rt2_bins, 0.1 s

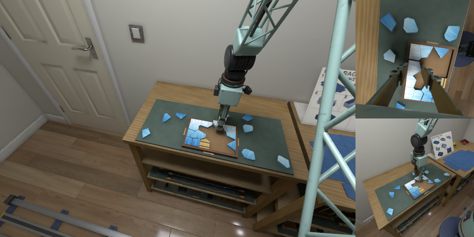R 630 155 72, 0 0 -100, -100 0 0, 49. Camera 57 230 674, 66 17 -73, 25 -97 0

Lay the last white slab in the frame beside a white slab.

0 128 128 126 128 128 128 192
